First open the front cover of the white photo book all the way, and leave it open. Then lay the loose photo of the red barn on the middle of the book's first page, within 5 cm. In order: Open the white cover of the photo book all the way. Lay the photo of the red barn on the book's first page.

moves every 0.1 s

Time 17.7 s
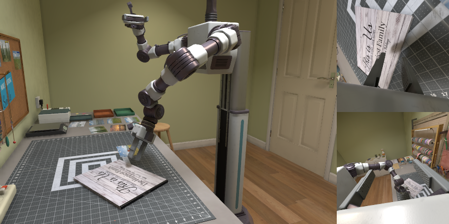C512 R460450577528507404404495472104e461492684 L464608486464583457553556563038e516506477

L500512496
L501511498
L501509499
L500505500
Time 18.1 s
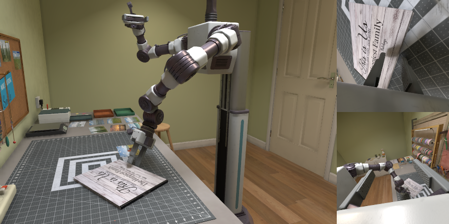C512 R460450577528507404404495472104e461492684 L464613485464583457553556563037e516509478

hold
hold
hold
L498500497
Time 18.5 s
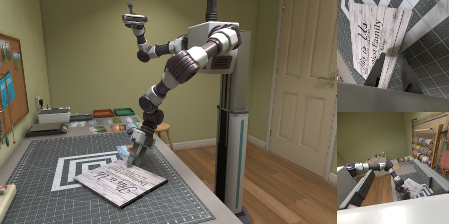C512 R460450578528507404404495472104e461492684 L463613485464583457553556563037e516509478

L496498495
L495498493
L496498494
L499497496498500500500
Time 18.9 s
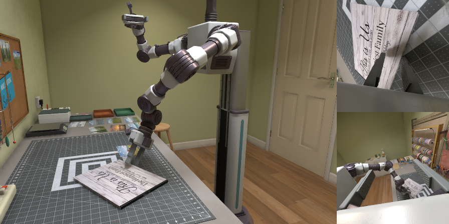C512 R460450577528507404404496472104e461492684 L461613483464583457553556563038e516508478

L500494497497499500500
L500492499496499500500
L500491498495498501500
L500490498494498501500
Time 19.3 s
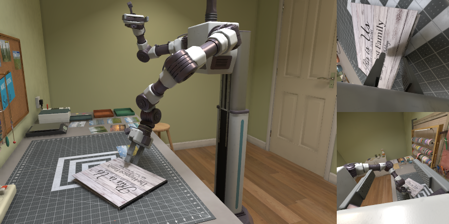C512 R460450577528507404404495472104e461492684 L461610482465580452552559561038e514508479

L500488497494497501500
L501485497495495502500
L502483496496494504500
L503482495498494506500
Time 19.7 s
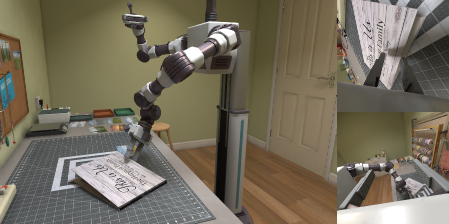C512 R460450577528507404404496472104e461492684 L461605481466576445547565560038e513509481

L503481495500494507500
L504480494501493508500
L504480493502493509500
L506479493503493510500
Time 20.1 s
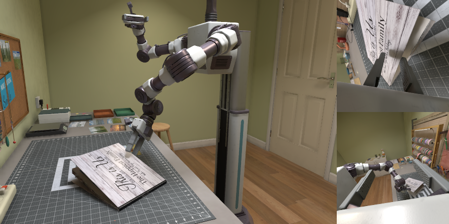C512 R460450577528507404404495472104e461492684 L462597479463573443534568565038e515507478

L507479492503493510500
L507480492504494509500
L506483492504495508500
L504489495
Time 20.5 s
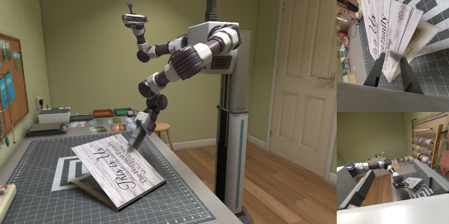C512 R460450577528507404404495472104e461492684 L465589475458571443519568571039e521504472

hold
L501499500500499500500
hold
L501499501500500500500
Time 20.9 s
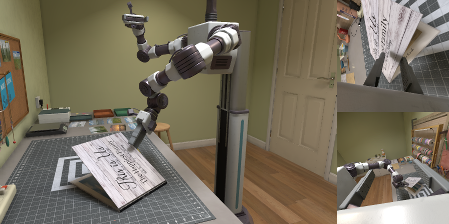C512 R460450577528507404404496472104e461492684 L465589475458571443517568572038e521504472

hold
L502498500500500501500
L505493497502497502500e501495499
L508487493504493505500e501488495
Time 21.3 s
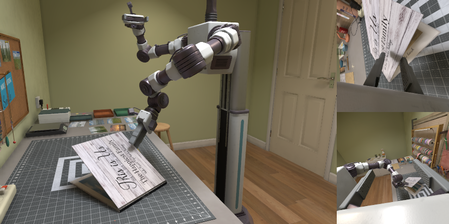C512 R460450577528507404404495472104e461492684 L466587474458571443514567573038e522504471

L513479489507491508500e509479487
L518474486509491510500
L522472483511491511500
L525473480513490511500
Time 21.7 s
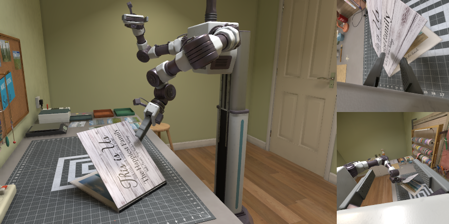C512 R460450578528507404404495472104e461492684 L473577468455572447495557582038e531495463

L526476479513489511500
L527479479513489511500
L527483479513489511500
L526486480512488511500
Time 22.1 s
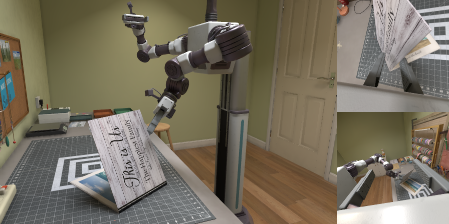C512 R460450577528507404404495472104e461492684 L483570460452574454474539589038e556489453

L526489481511488512500
L525492482511488512500
L524494482511488512500
L523495483512488512500
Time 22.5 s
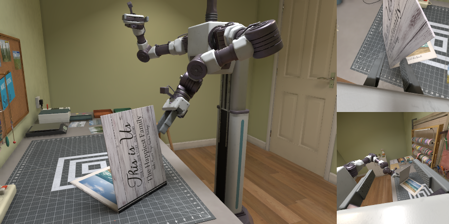C512 R460450577528507404404495472104e460492684 L493567453448573456454519587038e579486452

L522497484511487511500
L521499484511487511500
L518501485510486511500
L518502483510486511500
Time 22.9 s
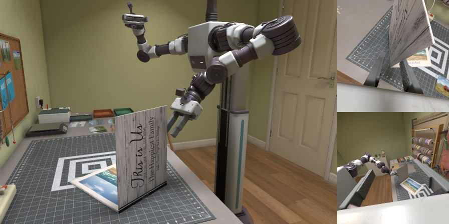C512 R460450577528507404404495472104e460492683 L501567446445571457437498577038e593483454

L516503484510485510500
L514504484509485510500
L512506485508485511500
L512506485508485511500
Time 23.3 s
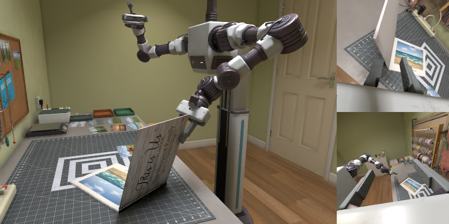C512 R460450577528507404404495472104e460492683 L507569439444569454424478561038e598482455

L512507485507485511500
L513507486507485511500
L513509487506485511500
L514509486506484512500
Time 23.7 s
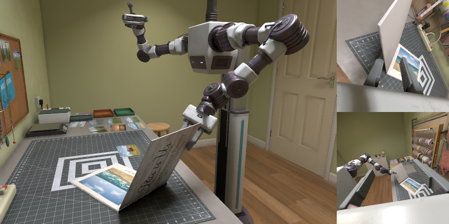C512 R460450577528507404404495472104e460492683 L512573433444565448417461540038e599482455

L514511486506484512500
L516512486505485512500
L516514486505485512500
L516516486505485512500
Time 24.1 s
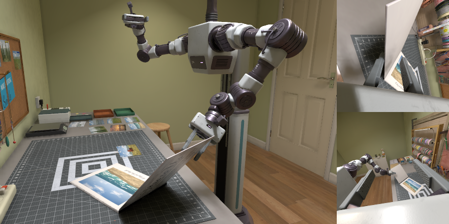C512 R460450577527507404404495472104e460492683 L518578427445560441419444518038e597485455

L517519485506485512500
L517521485506485512500
L517524486507485512500
L517527487507485512500
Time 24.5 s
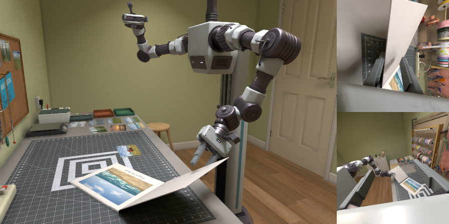C512 R460450577527507404404495472104e460492683 L525588421449556435429430496038e592491454

L516529488507485512500
L514531489507486512500
L512532491507486511500e480525503
L510531493506487511500
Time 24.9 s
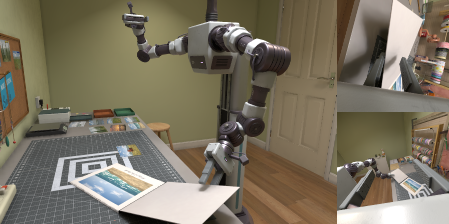C512 R460450577527507404404495472104e460492683 L530601416452555431444421476038e586501455

L507525495504489509500
L505519498503492506500
L503509500502496503500
hold
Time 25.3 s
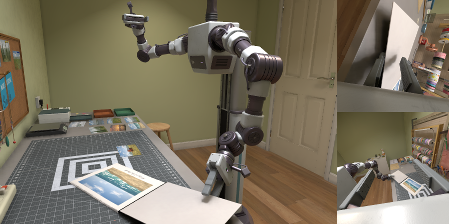C512 R460450577528507404404495472104e460492683 L532608415454553429454417468038e582509457

L501499501
hold
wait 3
L500499502
hold
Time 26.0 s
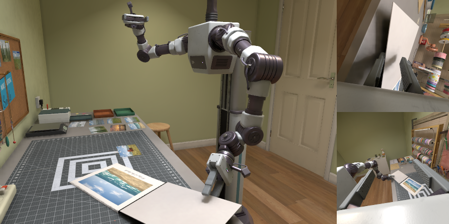C512 R460450577527507404404495472104e461492683 L532608415455554429453418468038e582509457

hold
hold
L507498509
L513497518
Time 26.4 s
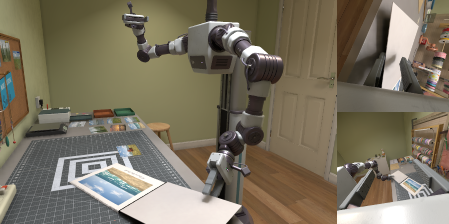C512 R460450577528507404404496472104e461492683 L533608417455554429453418468038e582509457

L516494526
L511490530
L498481532501500500500
L481473534502501500500
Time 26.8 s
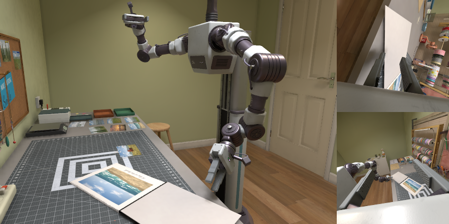C512 R460450577528507404404495472104e460492683 L535603429455555430453418466038e585508458

L469471536503501500500
L466476539503502499500
L463481541504503499500
L463485543505503499500
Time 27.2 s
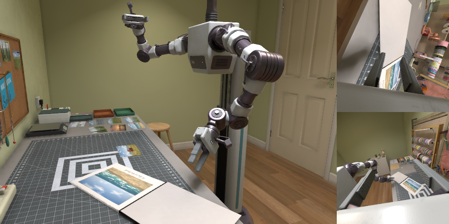C512 R460450577528507404404496472104e460492683 L521594444454559434451421463038e582507457

L462487543506503499500
L462489544506504499500
L462490544506505499500
L464491544505505499500
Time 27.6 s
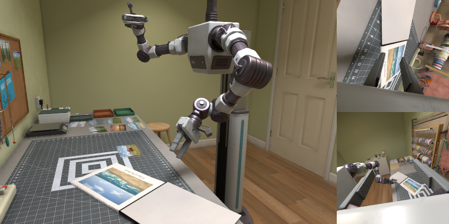C512 R460450577528507404404495472104e460492683 L505590461452566442447425460038e574512458

L463492545504505499500e461521510
L465496545504505499500e447520515
L473499538503504500500e437502510
L484499521501503501500e437481506
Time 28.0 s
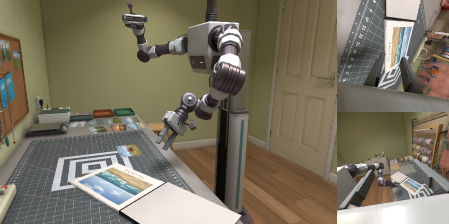C512 R460450577527507404404496472104e460492683 L492589477448569449444428459038e555518462

L490497510e450476504
L493497509499501500500e465485504
L494498512500502500500e478493506
L494499513500502500500e485498506
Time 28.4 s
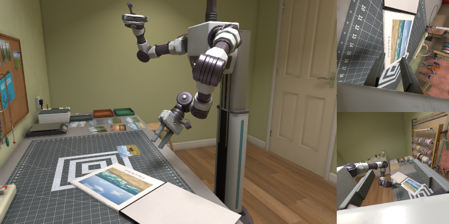C512 R460450577527507404404495472104e461492684 L488588480446568450443427461038e538510464

L493499514500502500500e489500505
L487500521501503500500e496506505
L477502533501507501500e509519503
L468504543501512501500e523532506
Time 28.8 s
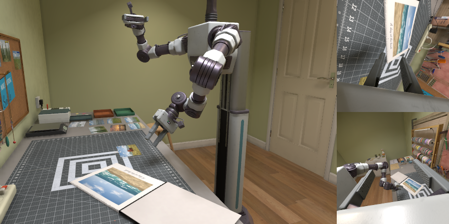C512 R460450577527507404404496472104e461492684 L479589490443568454441427465038e536513466

L465505547501515502500e531540509
L465506548502517502500
L467507546502518502500
L467509546502520502500
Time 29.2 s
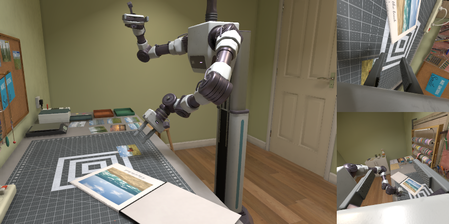C512 R460450577528507404404495472104e461492684 L464592509433568470436426478038e545527471

L468509546502520502500
L470510544502520502500
L471510542502521502500
L474512538502520502500
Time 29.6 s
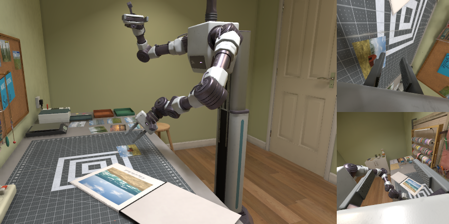C512 R460450577528507404404496472104e461492684 L451597526426566491434425495038e542533477

L477512534502519502500
L482511528502516502500
L487508521501512502500e487499507
L493505513501507501500
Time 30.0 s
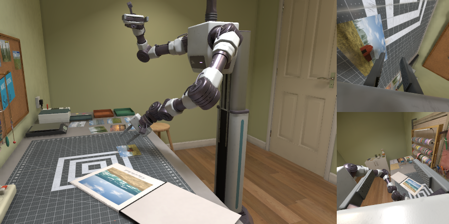C512 R460450577527507404404496472104e461492684 L443601536424564506436423506038e537534481

L498502506
hold
L501499499500501500500
hold
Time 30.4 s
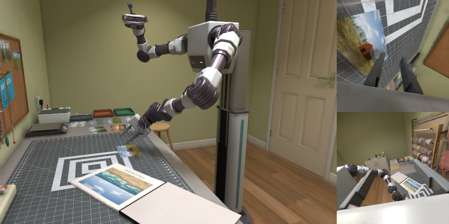C512 R460450577527507404404495472104e461492684 L443602537424565508436424507038e536534481

hold
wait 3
L502500499
hold
hold
